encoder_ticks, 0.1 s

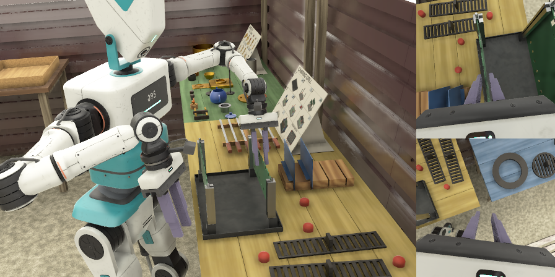R joints 92 78 -75 124 -90 94 45, 404 -339 272, 24 1 -97, 1 -100 0, 34. L joints 96 71 -105 122 -90 61 -11, 416 234 156, 17 -30 -94, -87 -49 0, 22. Torso joints 396. Base. Camera 860 -1118 920, -39 82 -43, 91 40 -6
3096,2940,1195,3463,1028,3118,2561,34,3139,2854,852,3432,1028,2744,1920,22,396,0,0,2048

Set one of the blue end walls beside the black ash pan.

3096,2940,1195,3463,1028,3118,2560,34,3148,2858,861,3437,1039,2758,1921,22,396,0,0,2048
